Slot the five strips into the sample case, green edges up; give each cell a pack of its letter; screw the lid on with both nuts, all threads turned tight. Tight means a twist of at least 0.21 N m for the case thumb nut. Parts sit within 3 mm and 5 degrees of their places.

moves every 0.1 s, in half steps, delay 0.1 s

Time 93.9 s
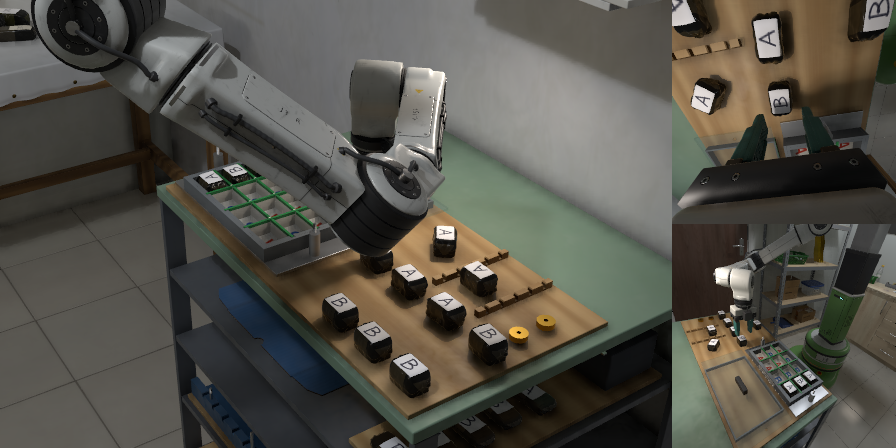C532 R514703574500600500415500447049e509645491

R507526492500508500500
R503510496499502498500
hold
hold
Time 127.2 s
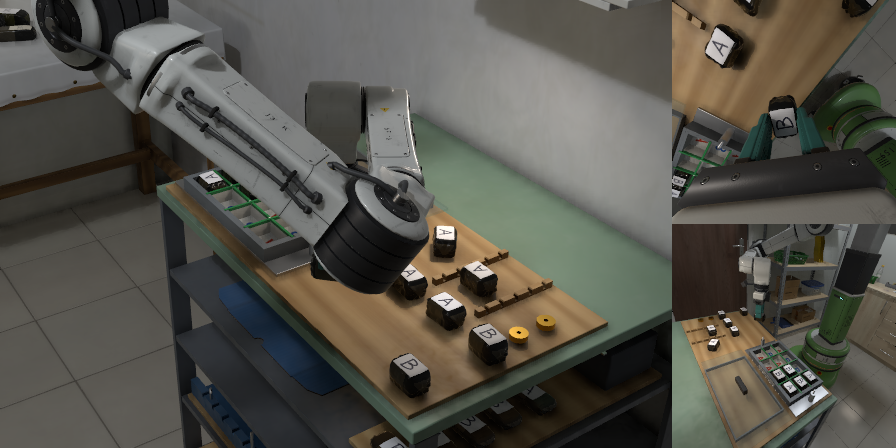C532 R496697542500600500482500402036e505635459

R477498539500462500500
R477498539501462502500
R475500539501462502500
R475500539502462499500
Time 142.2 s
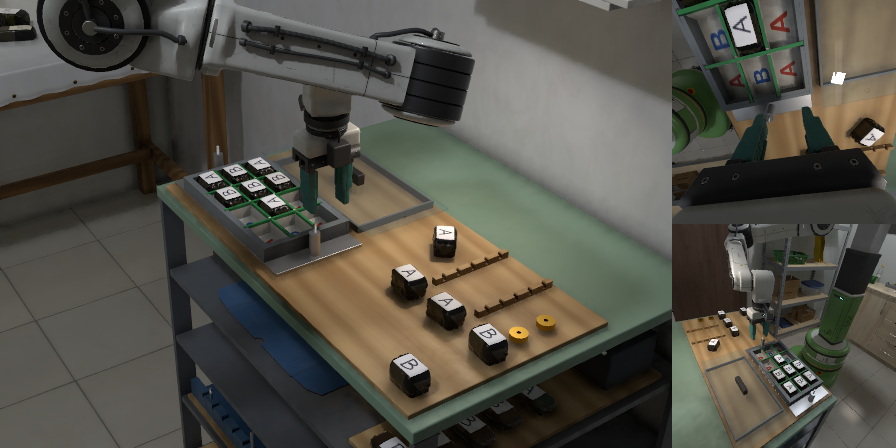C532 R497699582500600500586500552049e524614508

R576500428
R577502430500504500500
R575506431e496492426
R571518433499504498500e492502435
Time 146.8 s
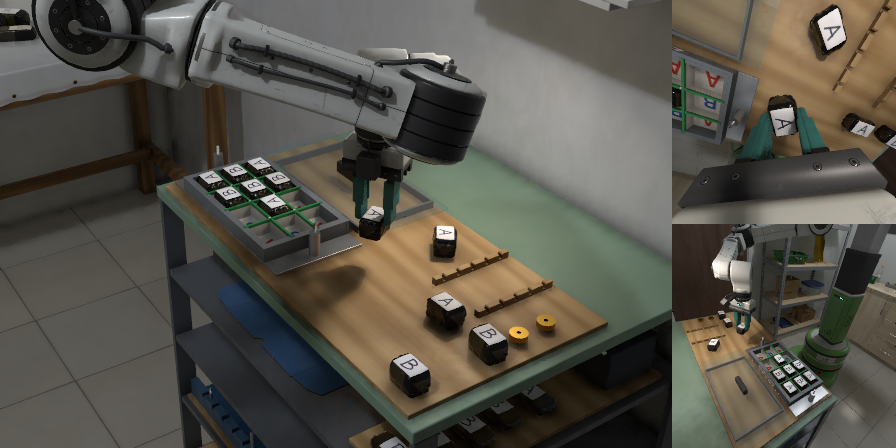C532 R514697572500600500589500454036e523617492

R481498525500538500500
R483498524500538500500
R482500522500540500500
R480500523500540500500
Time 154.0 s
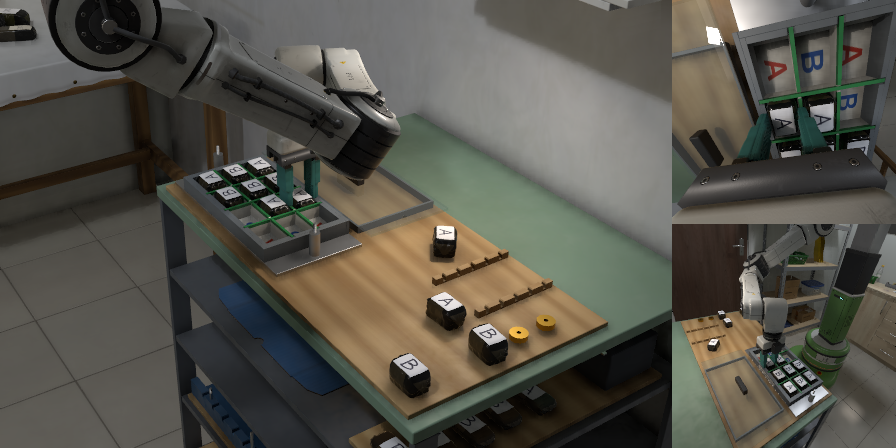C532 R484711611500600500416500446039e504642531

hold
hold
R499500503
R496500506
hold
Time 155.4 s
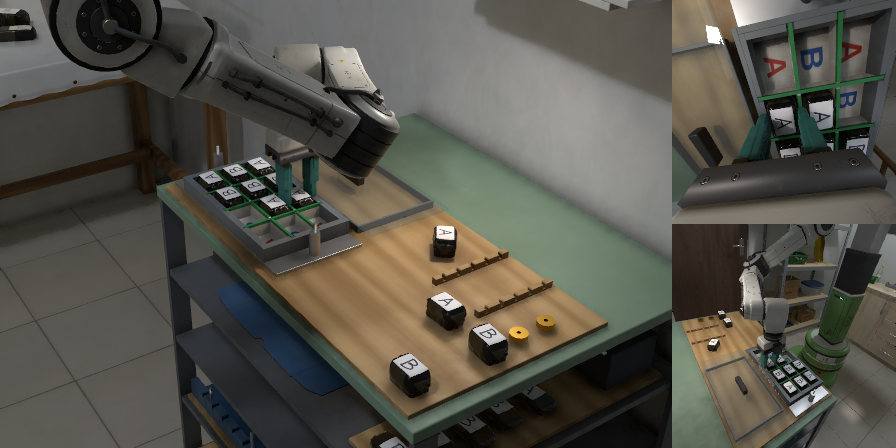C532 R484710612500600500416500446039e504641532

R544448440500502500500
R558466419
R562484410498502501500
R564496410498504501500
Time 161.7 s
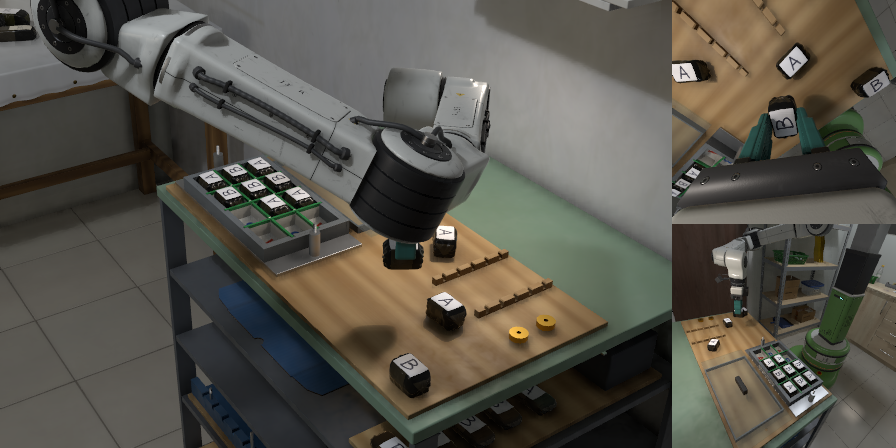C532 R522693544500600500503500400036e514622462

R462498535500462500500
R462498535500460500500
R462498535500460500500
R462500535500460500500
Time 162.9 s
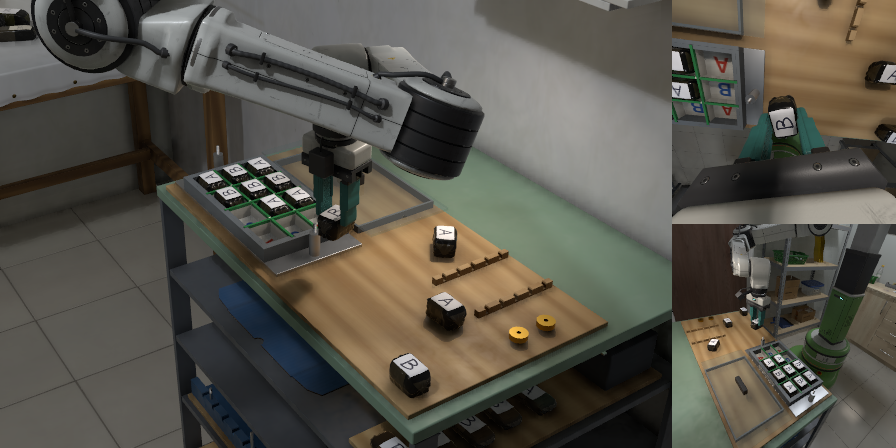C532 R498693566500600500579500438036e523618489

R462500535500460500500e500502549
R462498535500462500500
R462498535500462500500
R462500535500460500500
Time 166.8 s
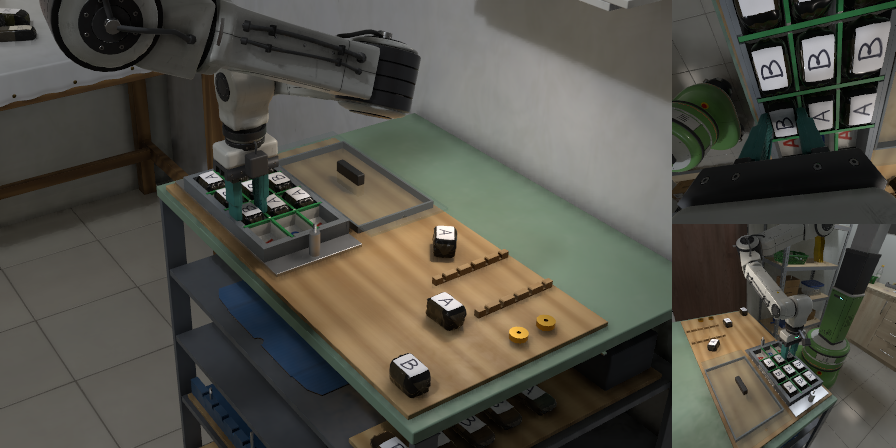C532 R463711599500600500584500554036e511625538

hold
hold
hold
R499476498
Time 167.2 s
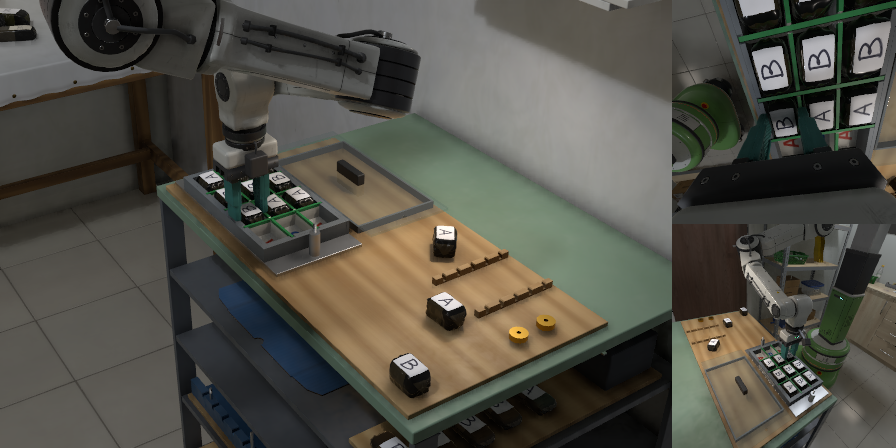C532 R463711599500600500584500554039e511625538

R504454494500502500510
R515446477500514500500
R523454461500528500500
R527468455500536500500
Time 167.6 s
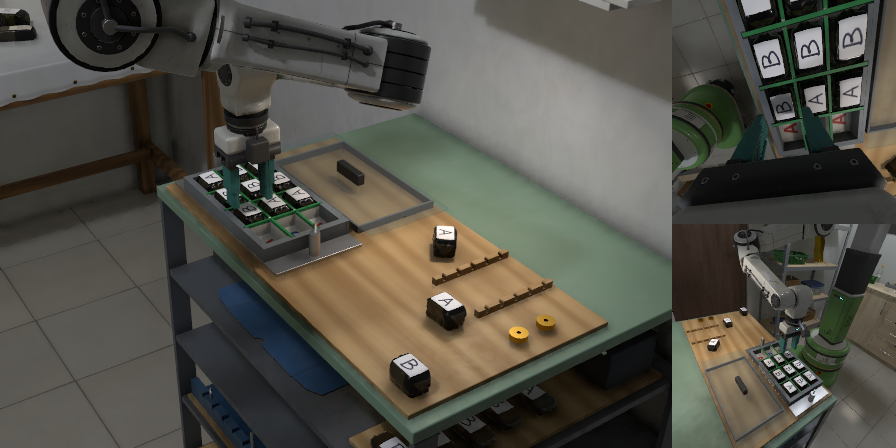C532 R465703596500600500588500548049e514621535

R526484458500538500500
R526492458500538500500
R524496459500538500500
R524498459498538501500
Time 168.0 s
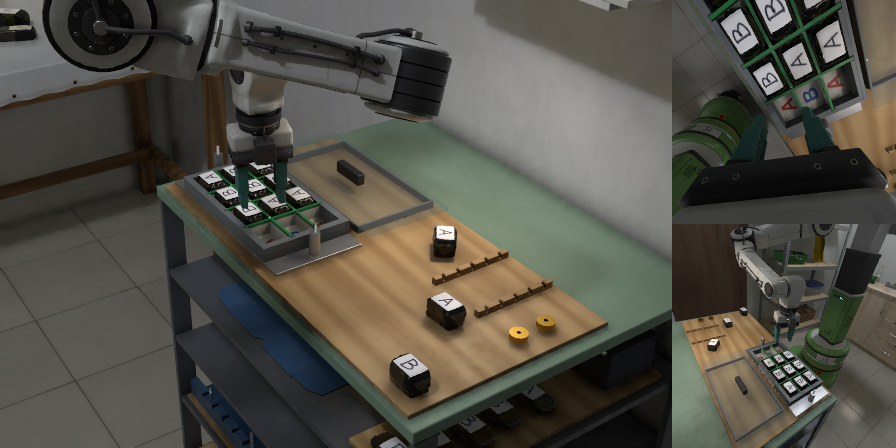C532 R471699587500600501597500522049e519620524

R524498459498538501500
R526498458500538500500
R526500458500540500500
R524500459500540500500
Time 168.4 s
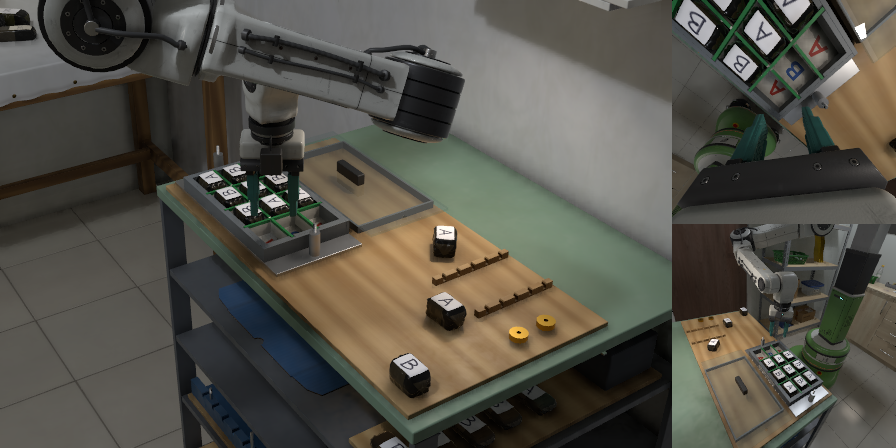C532 R476699578500600500600500494049e521621513

R525500461500538500500
R524500459500538500500e498512443
R526500458499538498500e497512441
R524498459500538500500
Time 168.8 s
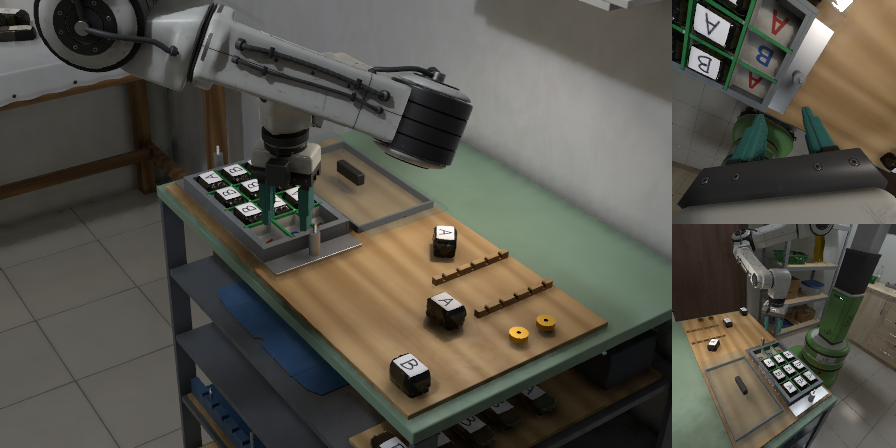C532 R481699569500600501594500466049e521623500

R524498459498538501500
R524500459498538501500
R527500460500538500500
R527500460500540500500
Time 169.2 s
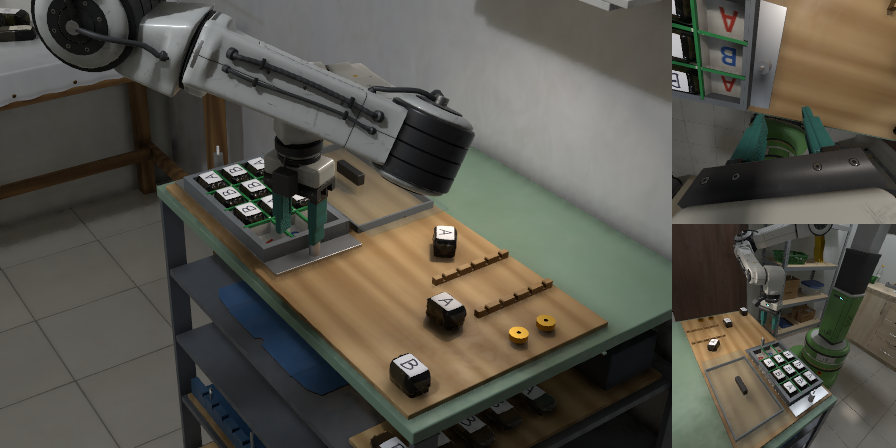C532 R486699561500600500581500441049e520624488

R524500459500540500500
R524500459499538498500
R526498458499538498500
R526498458500538500500
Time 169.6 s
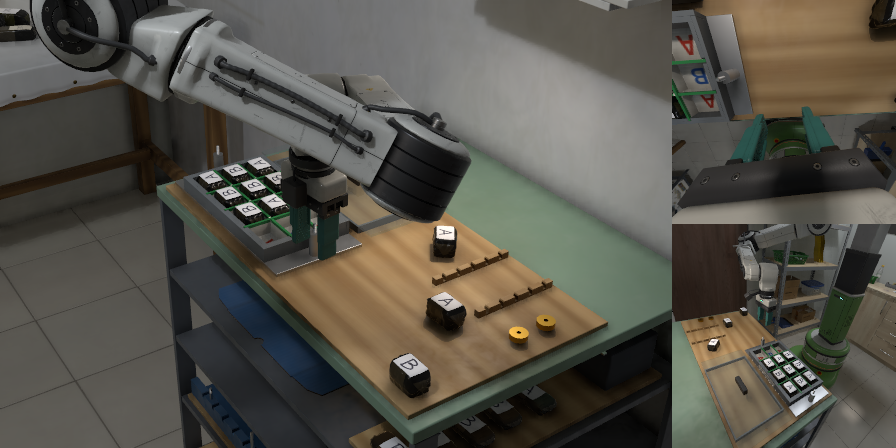C532 R491699552500600500561500421049e517625476

R524500459500538500500
R524500459500538500500
R524500459498538501500
R526500458498540501500
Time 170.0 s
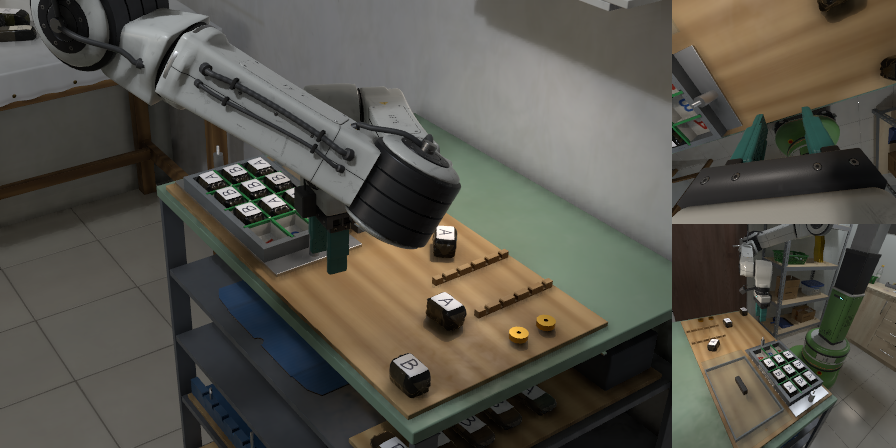C532 R497699543500600500536500407049e513625464

R527500460500540500500
R525500461500538500500e469508451
R525500461500538500500e468508454
R524500459500538500500e469506457
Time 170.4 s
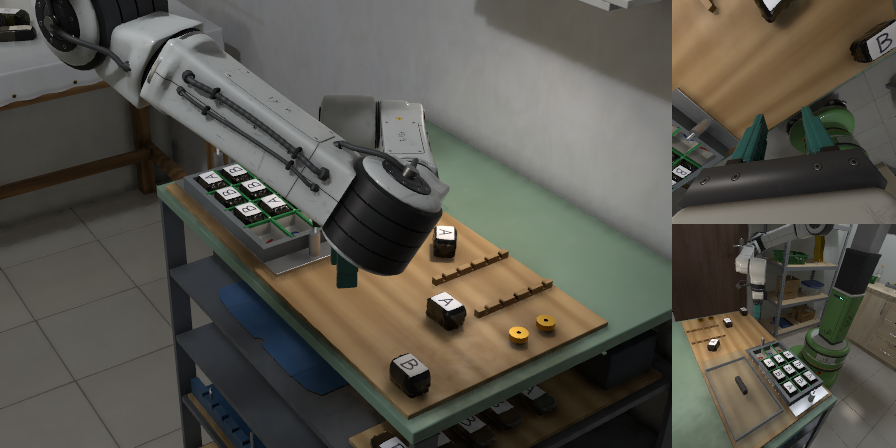C532 R502699534500600500509500400049e507626454

R526498458499538498500e470504459
R526498458499538498500
R526498458500540500500
R524500459500540500500
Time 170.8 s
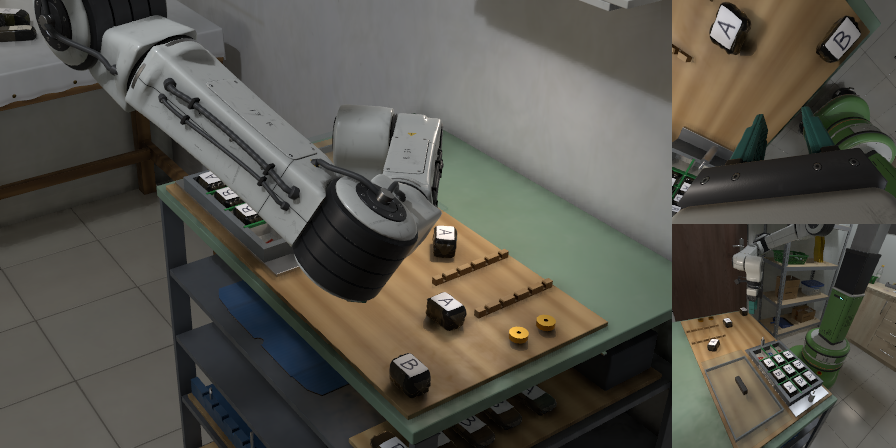C532 R507699526500600500480500402049e501627445

R525500461500538500500
R525500461500538500500
R526500458500538500500
R524502459500538500500
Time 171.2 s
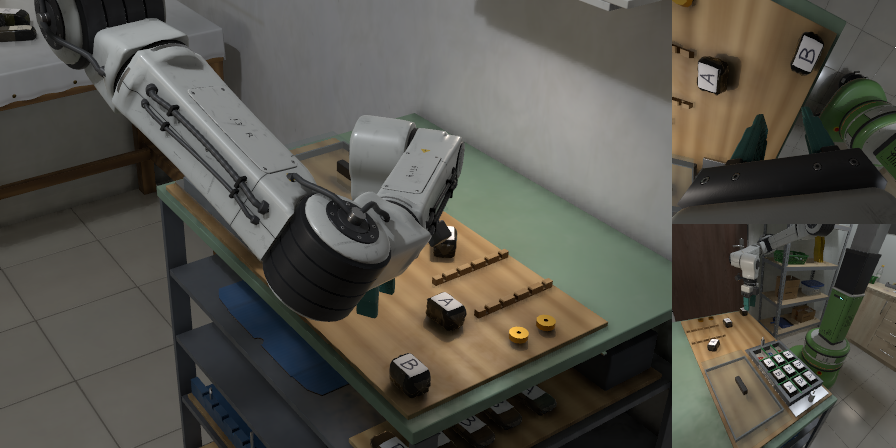C532 R512699517500600500453500412049e494628438

R524502459500538500500
R524504459500538500500
R526508458498540501500
R526516458498538501500
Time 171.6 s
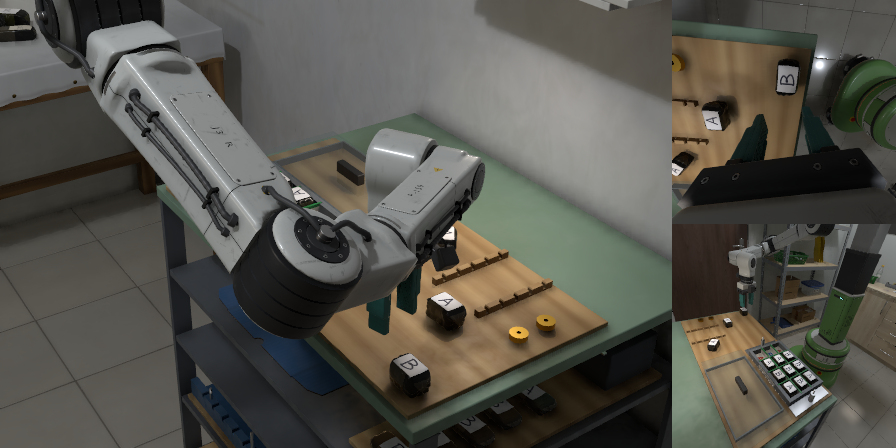C532 R518700508500600500430500428049e487629433

R526524458500536500500
R520532468499526498500
R512536479499514498500
R506526490500506500500
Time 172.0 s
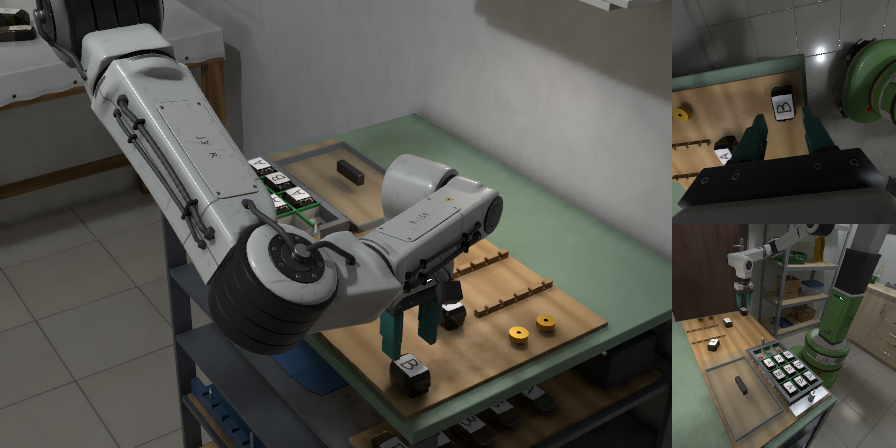C532 R522706501500600500416500445049e481631430

hold
hold
hold
hold
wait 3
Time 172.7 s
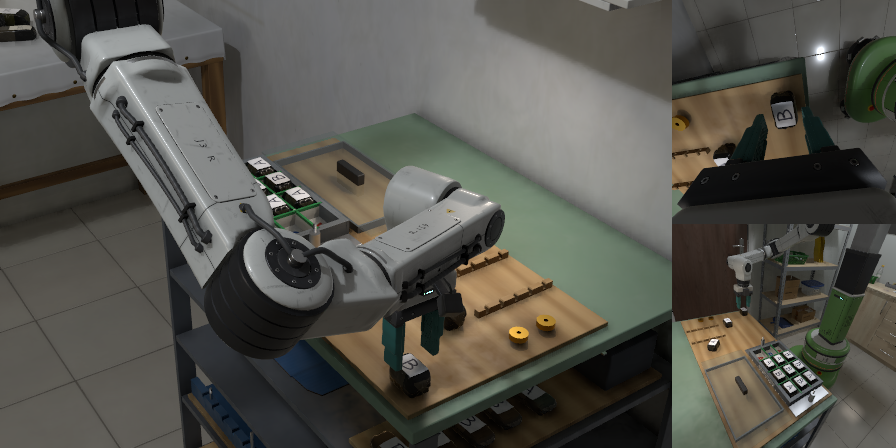C532 R523708500500600500415500447049e480633430

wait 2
R498512501
R498522501
R500526500
R500522500
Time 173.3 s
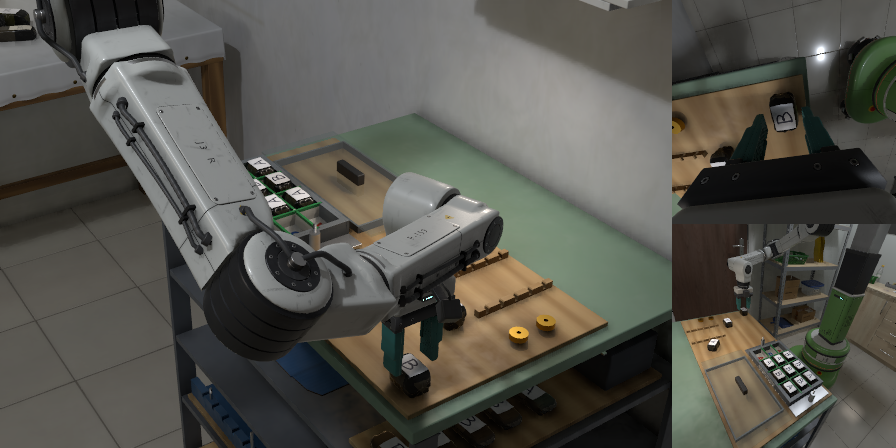C532 R523711500500600500415500447049e480634431

R498514501
hold
hold
R502500499500498500485
hold
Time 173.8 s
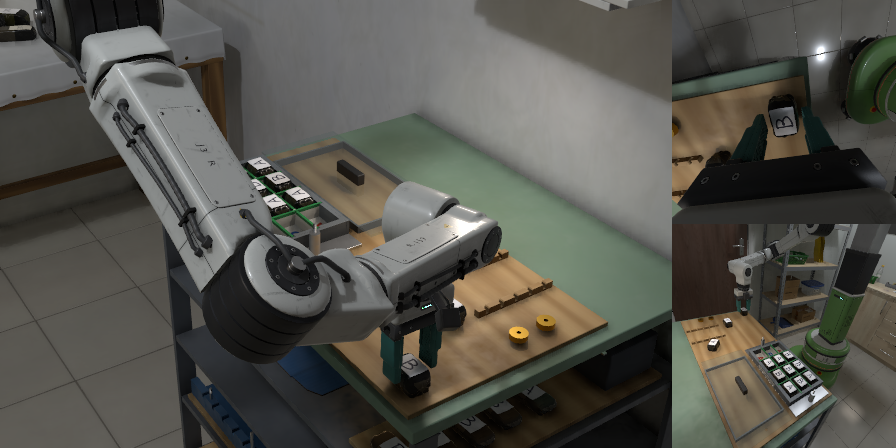C532 R522713500500600500415500447049e480635432

hold
hold
hold
hold
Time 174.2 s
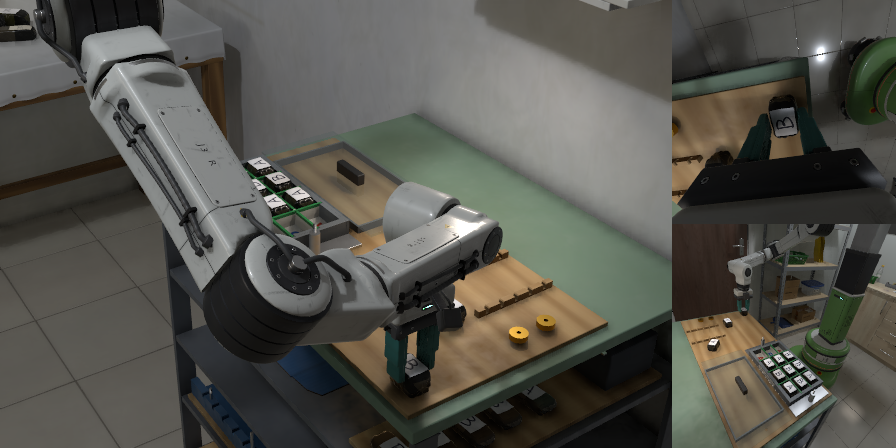C532 R523713500500600500416500446037e480635432

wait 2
R498476501
R497452504500498500500e502484490
R493438513500486500500e513476494
R488440526500474500500
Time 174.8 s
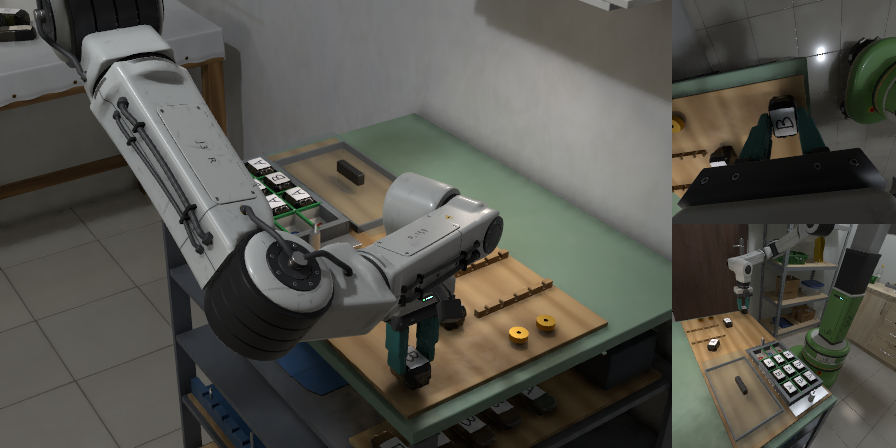C532 R522709500500600500416500446036e480633431

R487452531500466500500
R485466532500462500500
R483476533500460500500
R483482538500460500500
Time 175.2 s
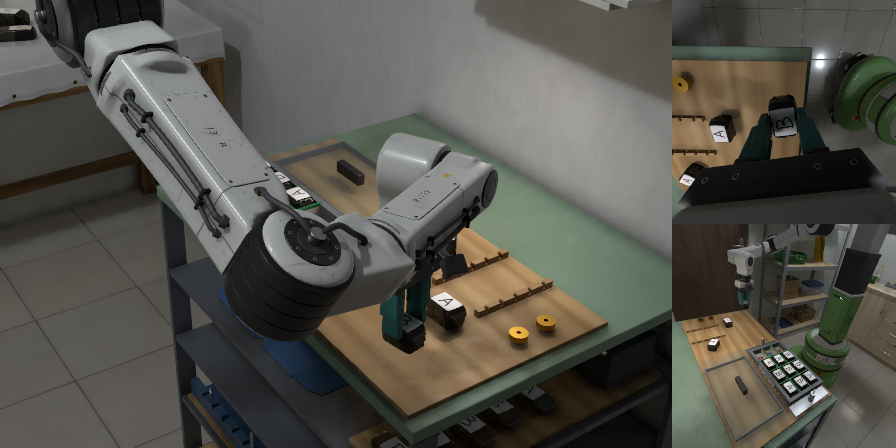C532 R520698506500600500430500428036e486628431

R485486537500462500500
R483488538501462502500
R481488539501462502500
R481490539500462500500
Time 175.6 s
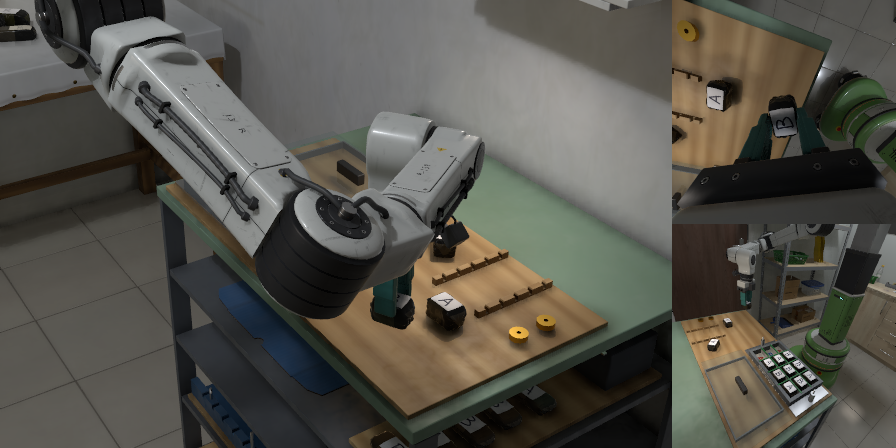C532 R517695514500600500453500411036e493625435

R483492538500462500500
R481494539500460500500
R482496540500462500500
R482496540500462500500
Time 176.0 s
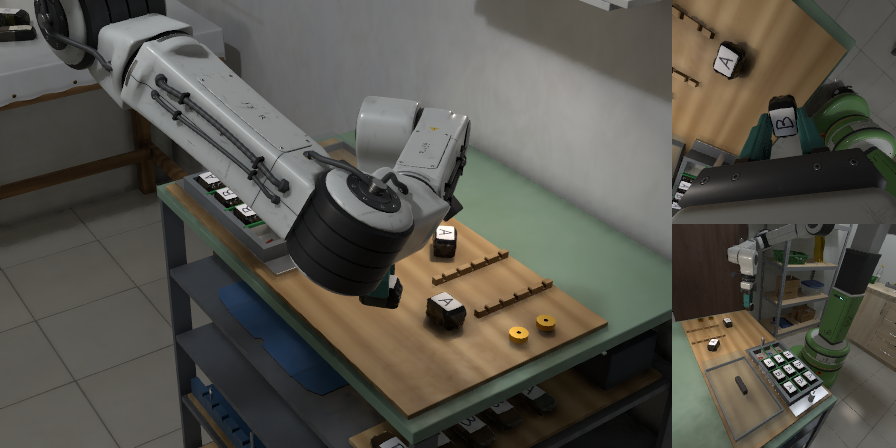C532 R513694522500600500480500402036e500622441

R481498539500462500500
R481498539502462499500e524500535
R481498539502462499500e522500536
R482498540500462500500e526498538
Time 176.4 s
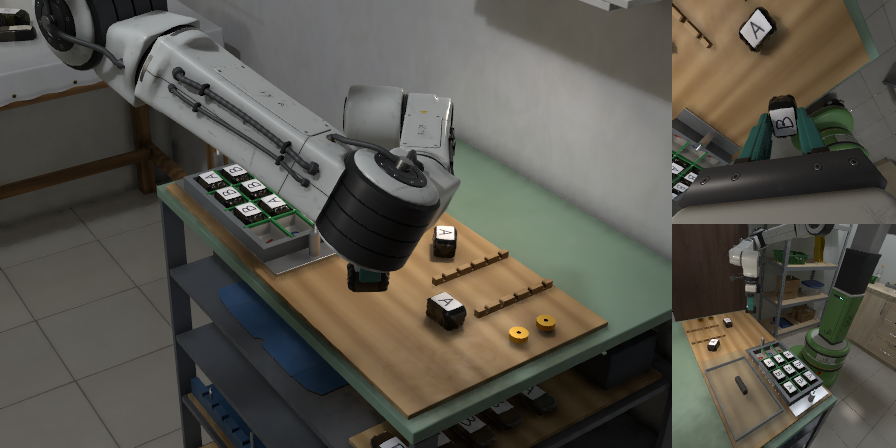C532 R509693530500600500508500400036e506621449

R482498540500460500500
R482500540500460500500
R481500539500462500500
R481500539500462500500
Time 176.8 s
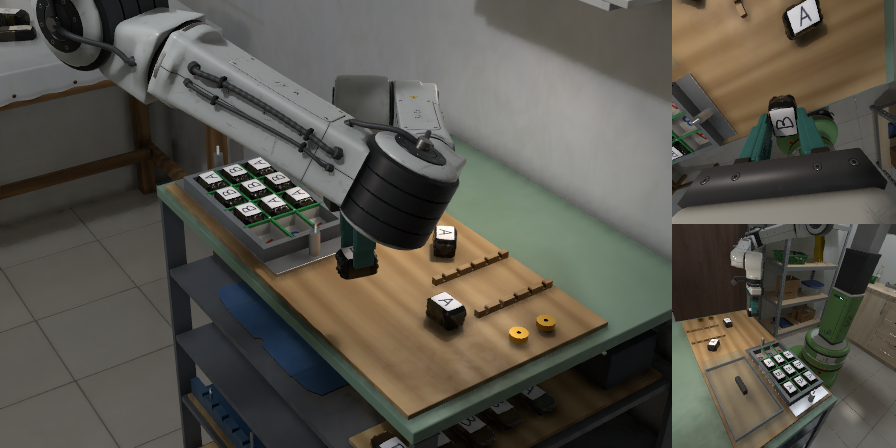C532 R505693539500600500536500407036e512620457

R481498539501462502500
R482498540501462502500
R484498539500462500500
R484498539502462499500
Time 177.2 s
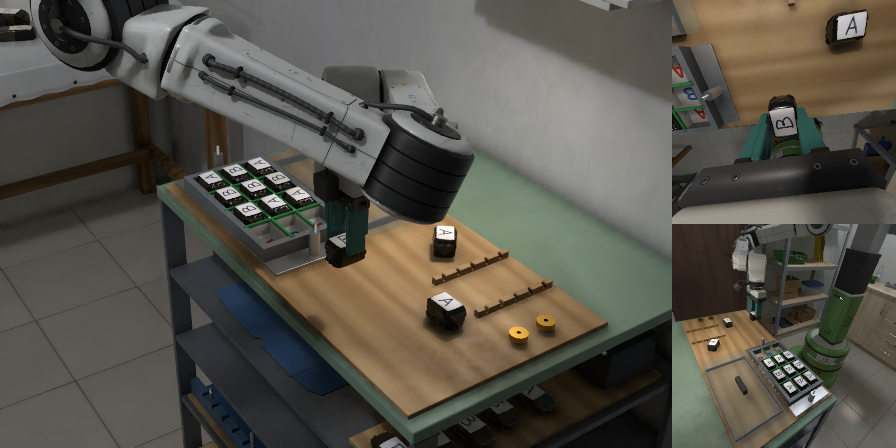C532 R502693547500600500561500421036e517619467

R481500539502462499500
R481500539500462500500
R481500539500462500500
R482498540500462500500
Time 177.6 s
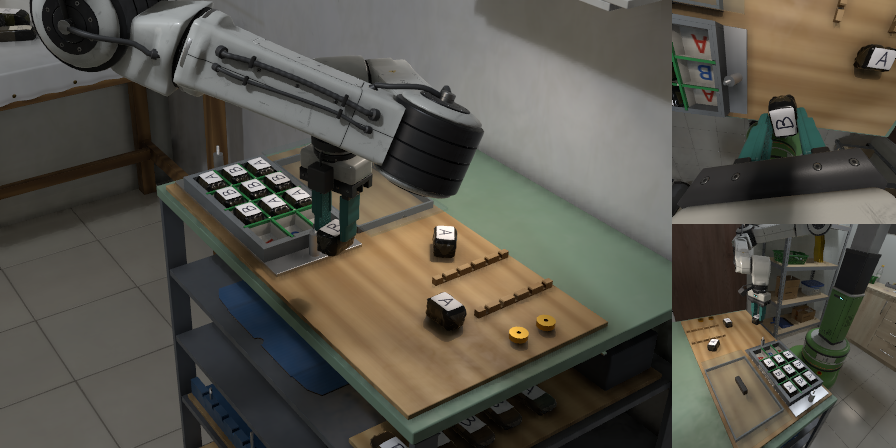C532 R498693555500600500580500441036e521618477

R481498539500460500500
R482498540500462500500
R481500539500462500500
R481500539500462500500e504500547
